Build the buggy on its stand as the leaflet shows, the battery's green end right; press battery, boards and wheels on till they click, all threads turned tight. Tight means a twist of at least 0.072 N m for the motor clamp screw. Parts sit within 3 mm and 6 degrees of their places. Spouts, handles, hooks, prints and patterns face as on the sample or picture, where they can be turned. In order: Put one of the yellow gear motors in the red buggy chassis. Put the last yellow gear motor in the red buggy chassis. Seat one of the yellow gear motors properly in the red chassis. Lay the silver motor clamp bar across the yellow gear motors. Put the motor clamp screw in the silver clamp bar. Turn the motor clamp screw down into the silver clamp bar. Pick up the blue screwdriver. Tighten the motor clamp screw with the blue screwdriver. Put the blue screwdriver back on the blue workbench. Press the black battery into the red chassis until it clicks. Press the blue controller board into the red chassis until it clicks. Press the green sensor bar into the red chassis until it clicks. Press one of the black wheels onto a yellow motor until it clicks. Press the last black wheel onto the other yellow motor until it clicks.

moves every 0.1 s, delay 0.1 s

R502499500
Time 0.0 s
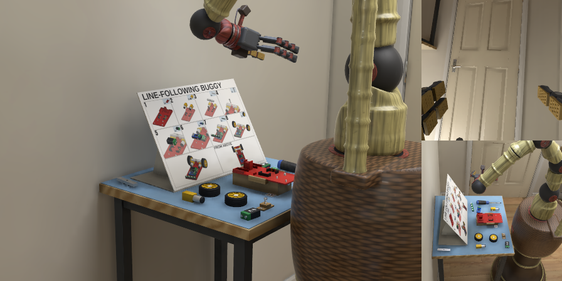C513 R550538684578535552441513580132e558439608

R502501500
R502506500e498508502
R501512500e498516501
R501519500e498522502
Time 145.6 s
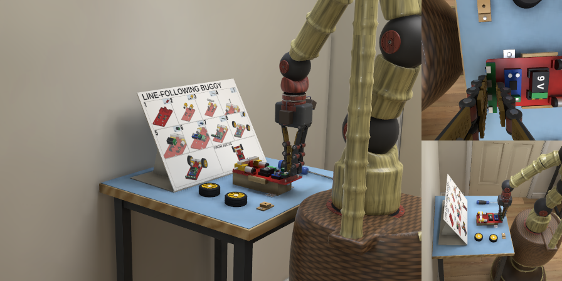C513 R556610639501600500423501564013e597464581

hold
R501499500
hold
R501500500
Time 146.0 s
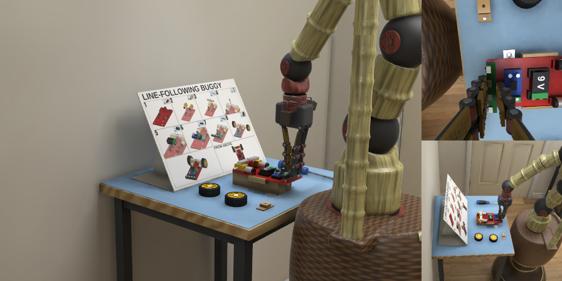C513 R556610639500600500423500564013e596464581

R501501500
R501502499
R501503499
R501504500
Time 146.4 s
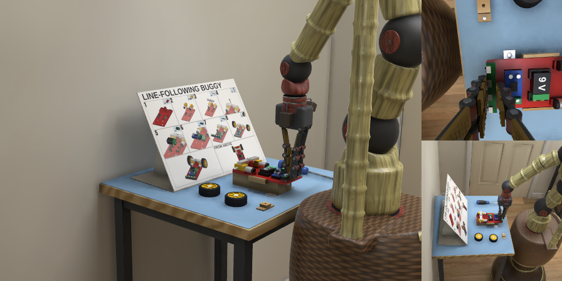C513 R556611639500600500423500564013e596464582

R501505500
R501504500
R501502500
R501499500
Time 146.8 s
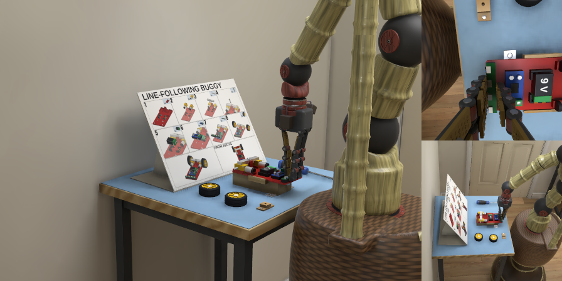C513 R556612639500600500423500564013e595464583

hold
hold
hold
hold
hold
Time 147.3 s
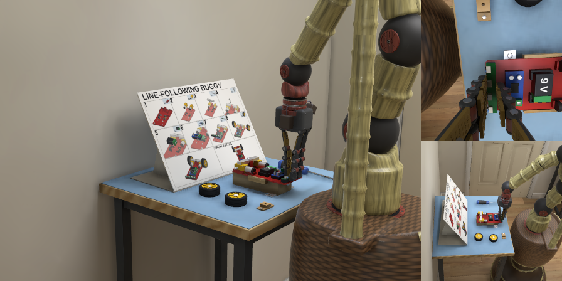C513 R556612639500600500423500564013e595464583

R500499500
R499500501
R499501501
R499503501
R499505501
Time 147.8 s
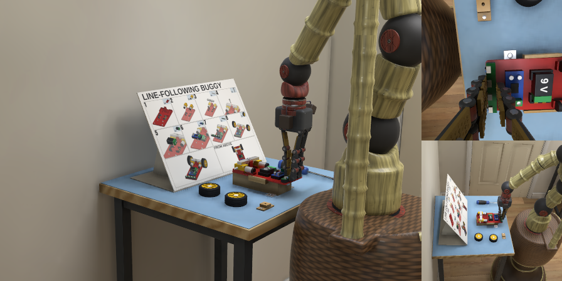C513 R556612639500600500423500564013e594464584

R499507501
hold
hold
R498503501
R498500501
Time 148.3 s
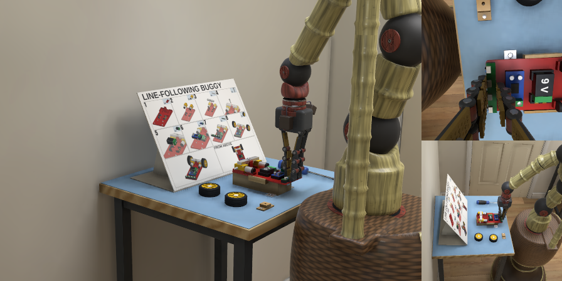C513 R556613639500600500423500564013e594464584

R500499500
R501499499500500501510
R501499499500500500504e503502497
hold
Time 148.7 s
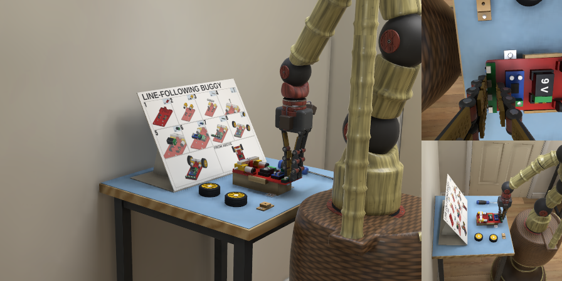C513 R556613639500600500423500564013e595464583

hold
hold
hold
hold
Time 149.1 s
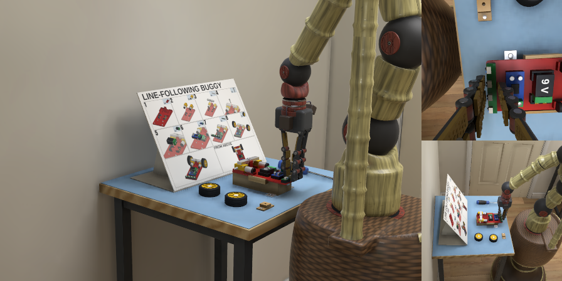C513 R556613639500600500423500564017e595465583

hold
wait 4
R502499500
hold
hold
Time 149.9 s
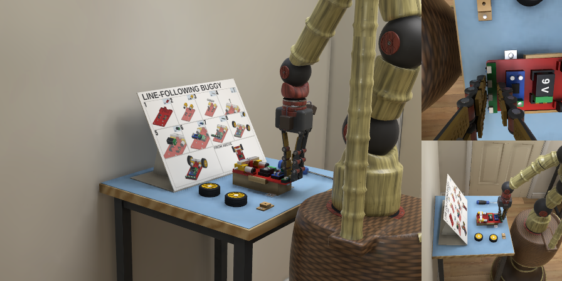C513 R556613639500600500423500564017e595465583

R501499500
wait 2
R501496500
R500493500
R498487500501502501500
R493482500501504502540
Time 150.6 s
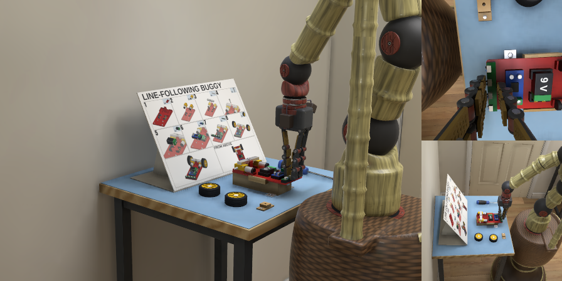C513 R556611639500600500424500565017e596465582

R483478499502510504540
R471478499502516507540
R458483499502523510540
R449490499501530512540
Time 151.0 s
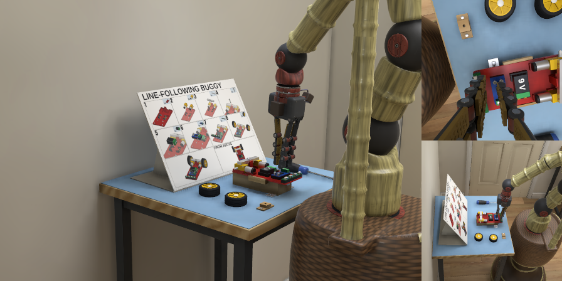C513 R549603639495600503434494575017e601464576

R445499499498534513540
R444507498496535514540
R446512498493534514540
R450513498491532514533
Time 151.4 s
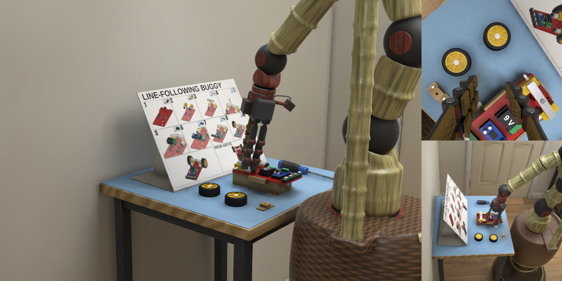C513 R525603638480598508477487597045e597464582

R459513499492525512500
R469512500494517509500
R482510500496509505500
R493508501498504503500
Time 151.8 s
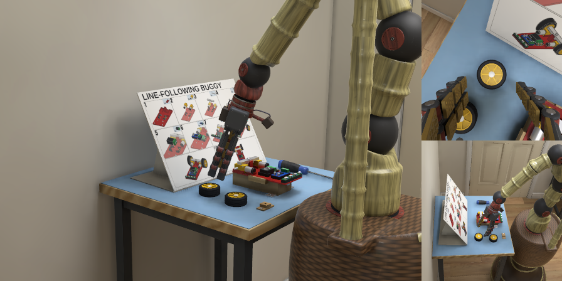C513 R506610637468594507518498598078e585466591

R499504500
hold
hold
hold
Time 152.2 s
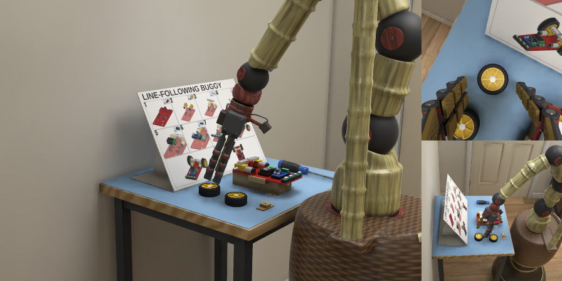C513 R505611637467594507520500598078e583467592

R500502501e490496507
R499506502e487498509
R497511502
R497516502
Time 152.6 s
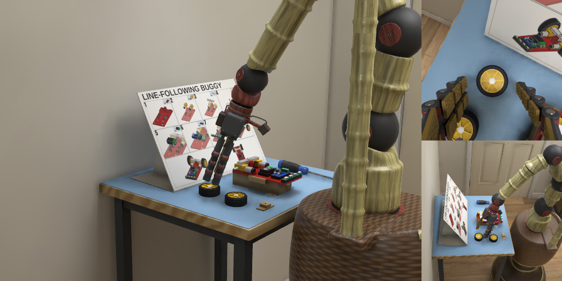C513 R504613638467594507520500598078e580466595

R496515502
R496514501
R498510501
R499505501
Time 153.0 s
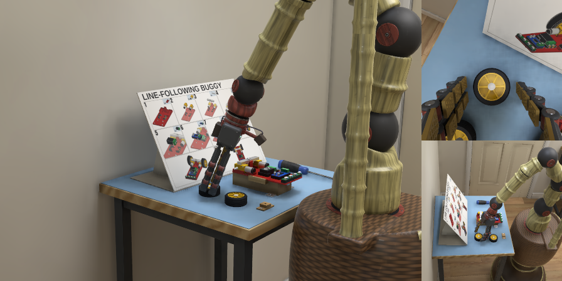C513 R501621638467594507520500598078e574470598

R500501500
hold
hold
R501498501500500500460
R501499501500500500460
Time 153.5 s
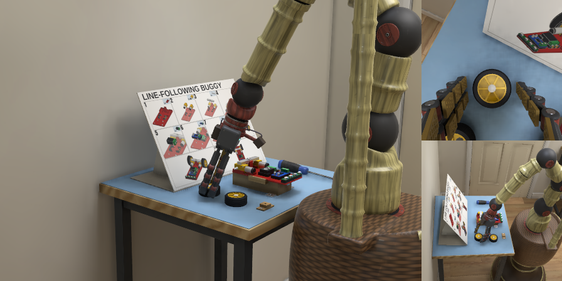C513 R501622638467594507520500598078e573471599

R502499500500500500460
hold
R501498500500500500460
R501498500500500500460
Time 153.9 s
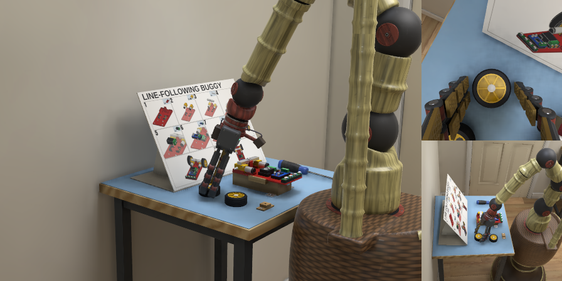C513 R501622638467594507520500598068e573471599

R501499500500500500460
R501499500500500501490
R501499500500500501490
R501499500500500500490
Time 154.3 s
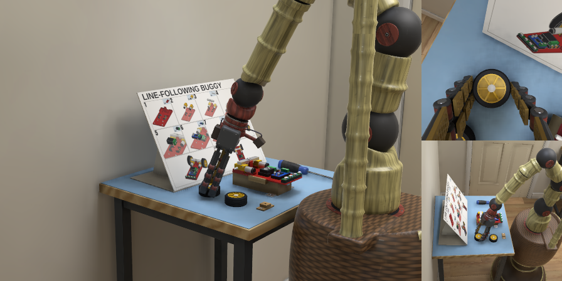C513 R501622638467594507520500598058e574471599

hold
hold
hold
hold
